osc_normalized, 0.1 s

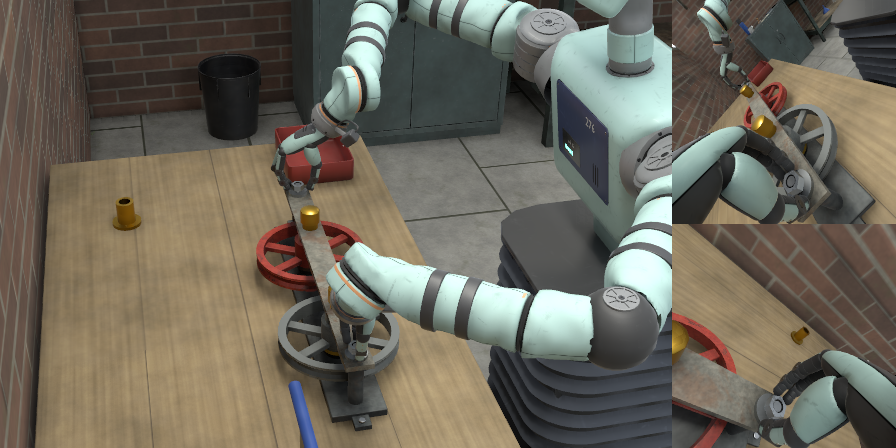R 515 -221 112, -1 1 -100, 95 -32 -1, 27, tips 13 19 104, 18 59 105, 4 59 105. L 514 225 112, -1 0 -100, 1 100 0, 27, tips 13 -19 104, 18 -59 105, 4 -60 105. Base. Camera 760 1247 970, -18 -83 -53, -98 21 0

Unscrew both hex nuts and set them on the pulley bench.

[0.000, 0.002, 0.003, 0.003, 0.000, -0.320, 0.32, 0.000, 0.000, 0.000, 0.000, 0.000, 0.000, 0.000, 0.000, 0.000, -0.002, 0.002, 0.000, -0.003, 0.003, -0.324, 0.32, 0.000, 0.000, 0.000, 0.000, 0.000, 0.000, 0.000, 0.000, 0.000, 0.000, 0.000, 0.000]
